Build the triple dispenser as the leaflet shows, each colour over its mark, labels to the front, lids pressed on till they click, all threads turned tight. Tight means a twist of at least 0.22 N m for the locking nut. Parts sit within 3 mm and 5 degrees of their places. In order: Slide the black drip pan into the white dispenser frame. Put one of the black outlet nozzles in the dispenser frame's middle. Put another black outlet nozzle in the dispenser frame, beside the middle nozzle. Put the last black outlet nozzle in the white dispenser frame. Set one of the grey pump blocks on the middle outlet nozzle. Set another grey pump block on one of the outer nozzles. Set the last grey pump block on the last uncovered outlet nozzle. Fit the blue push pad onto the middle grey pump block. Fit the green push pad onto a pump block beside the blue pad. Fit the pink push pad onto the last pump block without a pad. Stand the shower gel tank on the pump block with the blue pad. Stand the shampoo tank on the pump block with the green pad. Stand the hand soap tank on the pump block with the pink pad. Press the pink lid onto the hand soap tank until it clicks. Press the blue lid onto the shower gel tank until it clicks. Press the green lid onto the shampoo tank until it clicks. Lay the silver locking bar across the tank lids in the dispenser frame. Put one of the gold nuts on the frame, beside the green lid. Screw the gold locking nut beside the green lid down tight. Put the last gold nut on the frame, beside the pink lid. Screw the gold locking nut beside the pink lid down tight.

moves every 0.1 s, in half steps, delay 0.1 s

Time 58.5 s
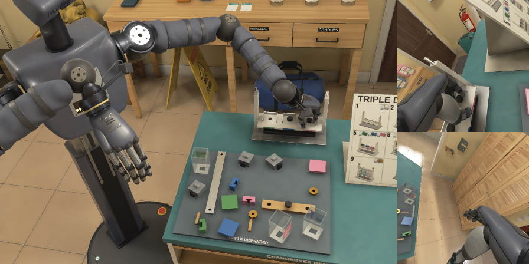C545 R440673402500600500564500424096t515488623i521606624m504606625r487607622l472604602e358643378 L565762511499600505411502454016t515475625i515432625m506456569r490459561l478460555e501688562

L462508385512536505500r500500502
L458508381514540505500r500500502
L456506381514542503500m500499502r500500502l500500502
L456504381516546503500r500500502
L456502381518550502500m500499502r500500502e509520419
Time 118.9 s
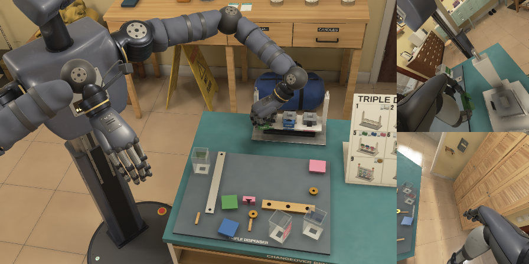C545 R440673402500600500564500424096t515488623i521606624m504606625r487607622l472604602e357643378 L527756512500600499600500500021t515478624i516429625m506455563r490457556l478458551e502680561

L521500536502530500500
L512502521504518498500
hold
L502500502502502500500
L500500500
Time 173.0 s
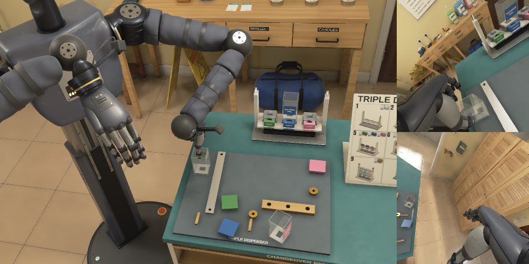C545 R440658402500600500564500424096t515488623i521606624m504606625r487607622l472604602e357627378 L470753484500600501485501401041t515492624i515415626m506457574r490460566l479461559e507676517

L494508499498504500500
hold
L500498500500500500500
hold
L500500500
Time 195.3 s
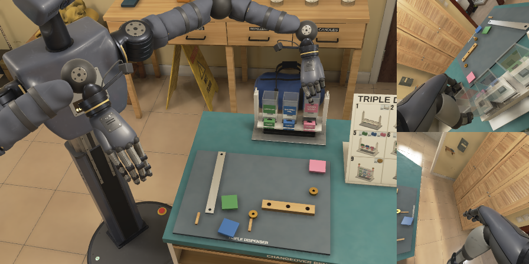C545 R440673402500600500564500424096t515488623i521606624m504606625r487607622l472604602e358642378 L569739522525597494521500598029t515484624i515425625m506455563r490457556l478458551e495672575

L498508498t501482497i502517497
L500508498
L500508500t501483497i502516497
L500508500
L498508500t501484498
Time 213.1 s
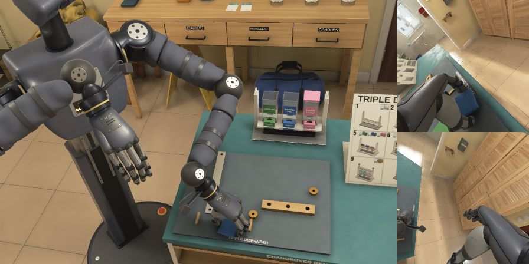C545 R440673402500600500564500424096t515488623i521606624m504606625r487607622l472604602e358642378 L490778420500600500409500542063t515493624i524414625m507414625r490460566l479461560e498708503

Li500512500
Lt500489500i500506500m500510500
Lt501495500m500502500
Lt502481497i499508499m499507498r500499498l500500498
Lt503468492i498515497m499514495r500500497l501500497
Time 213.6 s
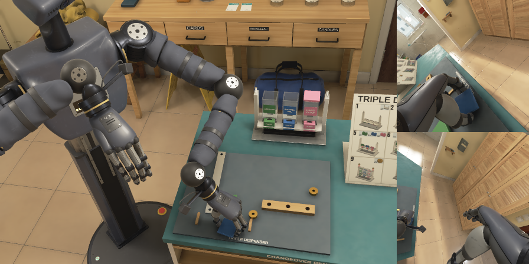C545 R440673402500600500564500424096t515488623i521606624m504606625r487607622l472604602e358642378 L490778420500600500409500542049t515486625i524423626m507423626r490460566l479461560e498708503

Lt503464489i498517496m499516494
Lt503463489i498521495m500519494r500500497l501499497
L500496500r500500497
L500488500l500500497
L500478500i498520496r500500497l500500498
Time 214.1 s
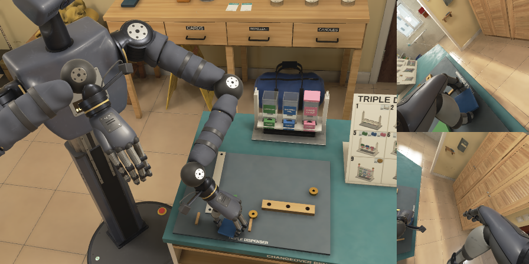C545 R440673402500600500564500424096t515488623i521606624m504606625r487607622l472604602e358642378 L490778420500600500409500542046t515484625i524423625m507423625r490460562l479461556e498708503

L500470500e508484499
L500466500r500499497l500499498e510480499
L500466500
L500474502
L500482500r499499498l500499499
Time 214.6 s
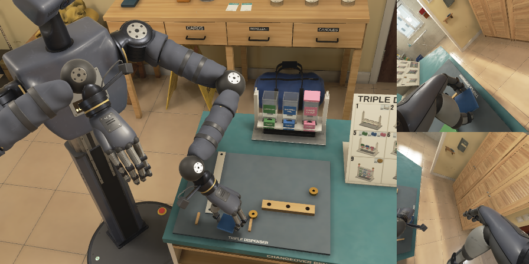C545 R440673402500600500564500424096t515488623i521606624m504606625r487607622l472604602e358643378 L490770420500600500409500542046t515484625i524424625m507423625r491459558l479460553e500704503

L500492500
hold
Lr500498499l500499499
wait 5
L500502502
hold
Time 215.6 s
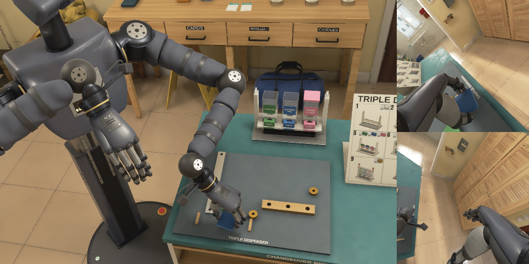C545 R440673402500600500564500424096t515488623i521606624m504606625r487607622l472604602e358643378 L490768420500600500409500542046t515484625i524424625m507423625r490457556l478458551e500703503

hold
hold
L502490502500504500500
L505480508500508500500
L512462517500518500500
L523446528500528500500
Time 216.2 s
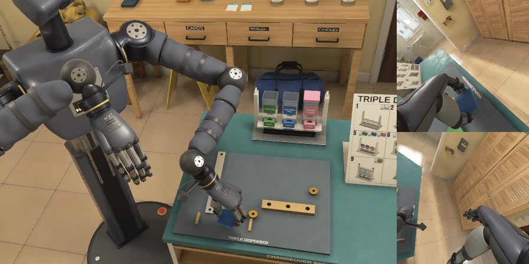C545 R440673402500600500564500424096t515488623i521606624m504606625r487607622l472604602e358643378 L490765421500600500411500546046t515484625i524424625m507423625r490457556l478458551e501702505

L534426539500542500500e535440577
L538412549500552500500e533428598
L543406556500556500500e524426610
L546410562500556500500e510434616
L550424570500550500500e498442615
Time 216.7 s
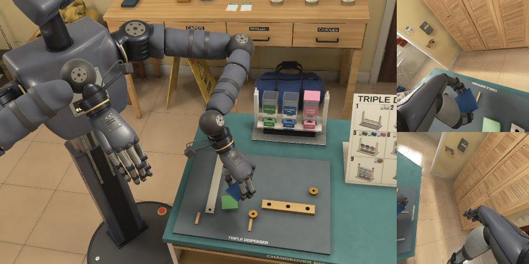C545 R440673402500600500565500424096t515488623i521606624m504606625r487607622l472604602e358642378 L500744433500600500439500579046t515484625i524424625m507423625r490457556l478458551e509687527

L553440578500540502500
L556462588500528502500
L559478597500520502500
L561490603500514500500
L563496607500512500500
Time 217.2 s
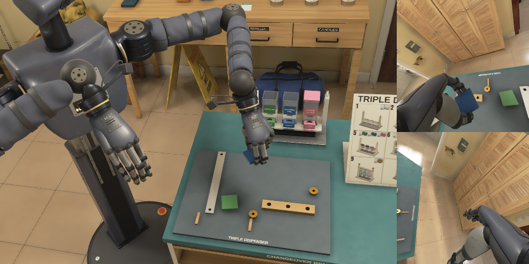C545 R440673402500600500565500424096t515488623i521606624m504606625r487607622l472604602e358642378 L515732456500600500465500594046t515484625i524424625m507423625r490457556l478458551e505675556

L561500607500510500500
L561502607500508500500
L561502607502508500500
L563500607502510500500
L561498607500516500500
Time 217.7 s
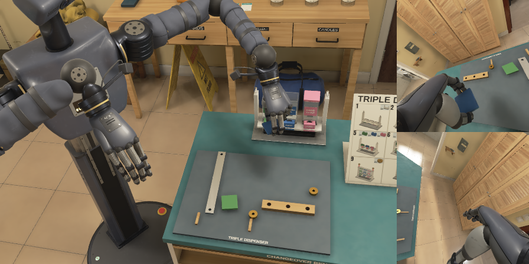C545 R440673402500600500564500424096t515488623i521606624m504606625r487607622l472604602e358642378 L532732485500600500473500596046t515484625i524424625m507423625r490457556l478458551e493671577

L558494609500522500500
L554492610502532500500t502463489e485500517
L547490606502540500500e495506506
L540494593500544500500
L533502577500542500500
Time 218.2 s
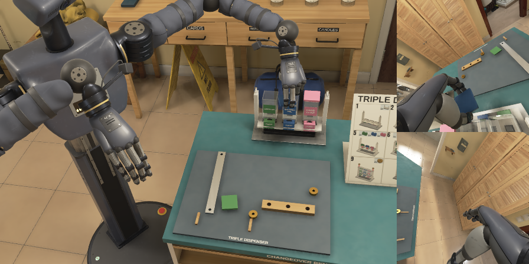C545 R440673402500600500564500424096t515488623i521606624m504606625r487607622l472604602e358643378 L547730514500600500499500600046t514484625i524424625m507423625r490457556l478458551e487669584

L523510556500534500500
L513516537502524500500
L506516518
L501514506502504500500
hold
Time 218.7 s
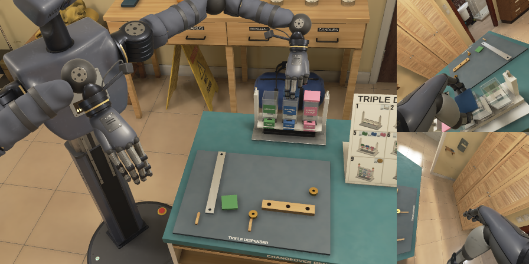C545 R440673402500600500564500424096t515488623i521606624m504606625r487607622l472604602e358643378 L551733525500600500521500598046t514484625i524424625m507423625r490457556l478458551e490671581

L500504500
hold
L500500500
hold
L498500500500496502500
L498504500500494504500t505463489
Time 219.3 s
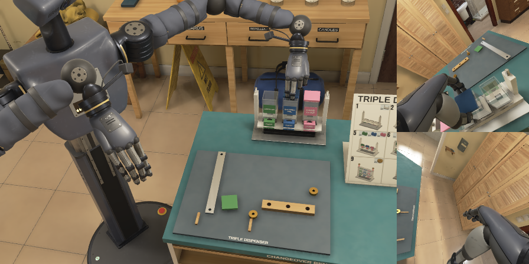C545 R440673402500600500564500424096t515488623i521606624m504606625r487607622l472604602e358643378 L551734525500600500522500598046t514484625i524424625m507423625r490457556l478458551e491671581

L498508500
L500508500
L500508500
L500508500
L500508500
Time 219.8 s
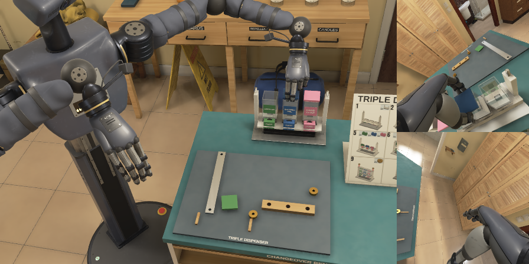C545 R440673402500600500564500424096t515488623i521606624m504606625r487607622l472604602e358643378 L551736526498600500519500598046t515484625i524424625m507423625r490457556l478458551e491671580

L500508500
L498510500
L498512500
L500516500500500500500
L500520500
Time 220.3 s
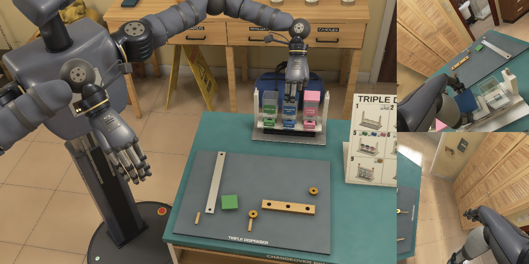C545 R440673402500600500565500424096t515488623i521606624m504606625r487607622l472604602e358643378 L551737525499600500519500598046t515484625i524424625m507424625r490457556l478458551e491671580

L500522502
L500526502
hold
hold
hold
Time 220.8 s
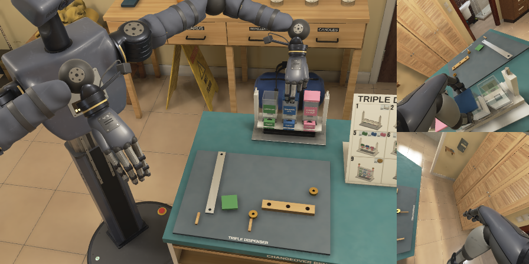C545 R439673402500600500565500424096t515488623i521606624m504606625r487607622l472604602e358643378 L551738525499600499519501598046t515485624i524424625m507424625r490457556l478458551e491671580

L502512502
L500502502t502471493i499514497m499513496
L500500502500500502500t501490499i500505499m500505499
L500498502t500501500i500499500m500499500
Lt500502500i500498500m500498500
L500498500t500503500i500497500m500497500
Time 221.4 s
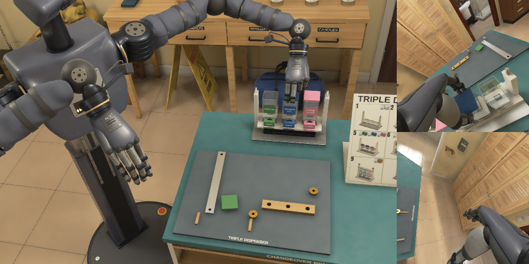C545 R441673402500600500564500424096t515488623i521606624m504606625r487607622l472604602e358643378 L551737525498600500519500598048t515486625i524423625m507423625r490457556l478458551e491671580

L500498500t500503500i500496500m500496500
L500496500t500506500i500493500m500493500r500502504l501502502
L500490498t500503500i500496500m500495500r500501504l500501503
L498484496500498500500t500501500m500498500r500502507l501502506
L491478485500492500500r500500504l500501504
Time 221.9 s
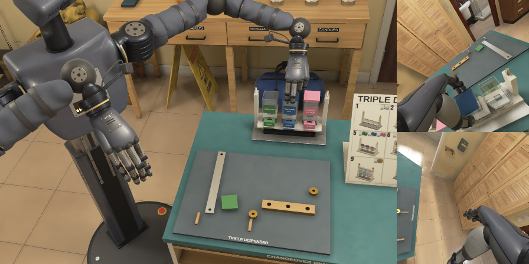C545 R440673402500600500564500424096t515488623i521606624m504606625r487607622l472604602e358643378 L551736525498600500519501598061t515492625i524416625m507416625r490458559l478460553e491671580

L481472468500486500500t500499500r500500504
L471468446500478500500r500500502l500500502
L462468427500468500500m499500500r500501503l501500503
L452474410500460500500t501495500i499503500m499502500
L445482396500456500500t500498500i500501500m500501500
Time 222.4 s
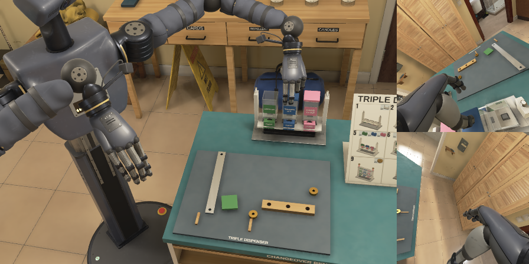C545 R440673402500600500564500424096t515488623i521606624m504606625r487607622l472604602e358643378 L546729515498600500502500600060t515491625i524416625m507416625r490459564l479461558e487669584

L440484391500456500500t501494500i499503500m500503500
L438486391498460500500t500501500i500499500m500500501
L437490393498466500500
L435494395498474500500m500499500
L435504401500478500500
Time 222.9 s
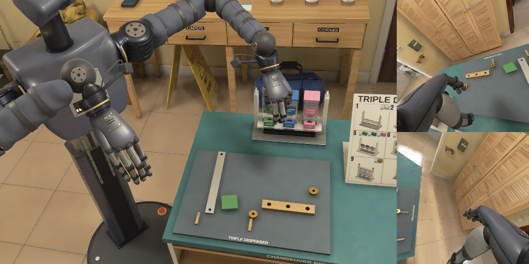C545 R440673402500600500564500424096t515488623i521606624m504606625r487607622l472604602e358643378 L529725486499600500466500594055t515488625i523418625m506417626r490460566l479461559e490669581

Re502500500 L434518409500478500500e543516440
L437538421500468500500e542516434
L442552431500458498500e543520422
L445574443500446500500e540540410
L449582448500436500500e539550396
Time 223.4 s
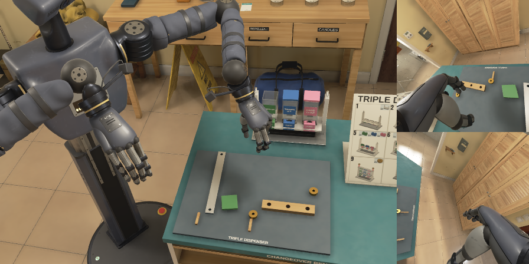C545 R440673402500600500565500424096t515488623i521606624m504606625r487607622l472604602e358643378 L512733464499600500442499582057t515489625i524417625m506417625r490460566l479461559e502675564

L450590452500430500500
L452590454500430498500
L452590456500432498500
L454588458500436498500
L461576465500446500500
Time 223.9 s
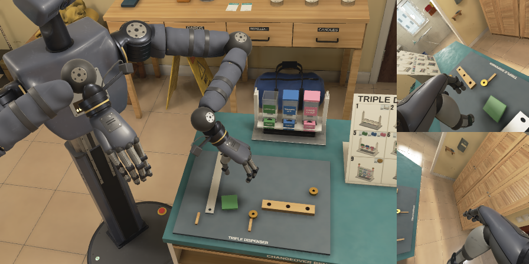C545 R440673402500600500564500424096t515488623i521606624m504606625r487607622l472604602e358643378 L499756451500600499406500534057t515489625i524417625m506417625r490460566l479461559e507692533

L470560475502456500500
L481540484502472500500e482532449
L489524491500484500500e489514471
hold
L498502500
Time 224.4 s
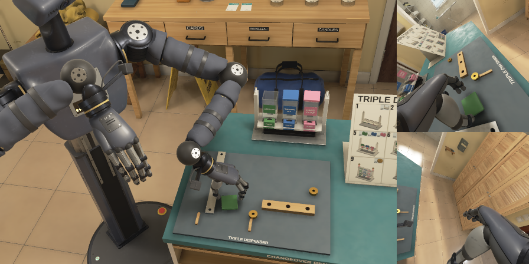C545 R440673402500600500564500424096t515488623i521606624m504606625r487607622l472604602e358643378 L492770444500600499400500500057t515489625i524417625m506417625r490460566l479461559e502705515

hold
hold
L500508500
L500516500
L500526502502500500500
L500532502
